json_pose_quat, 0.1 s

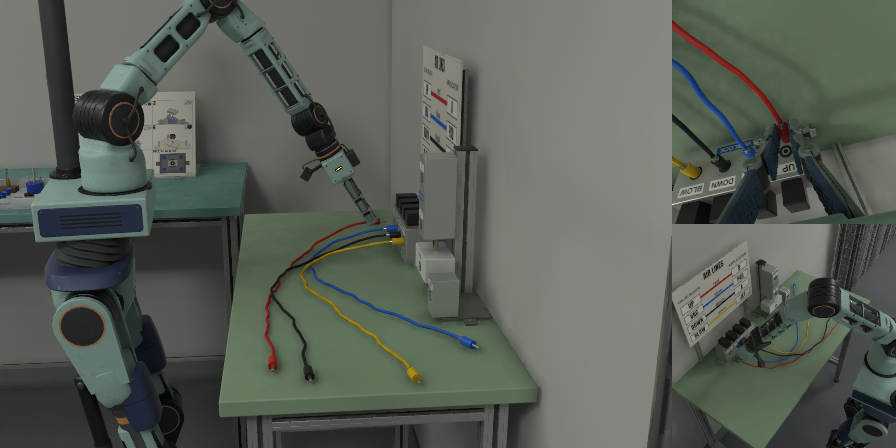R 607 182 922, 50 -5 -86, 10 100 0, 14. Base. Camera 225 -1653 1469, 15 94 -29, 99 -16 -1
{"arm": {"position": [0.607, 0.182, 0.922], "rotation": [0.261, 0.048, 0.964, -0.013], "gripper": 0.014}, "base": [0.000, 0.000, 0.000]}

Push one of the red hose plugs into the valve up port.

{"arm": {"rotation": [0.261, 0.052, 0.964, -0.014], "gripper": 0.000}}
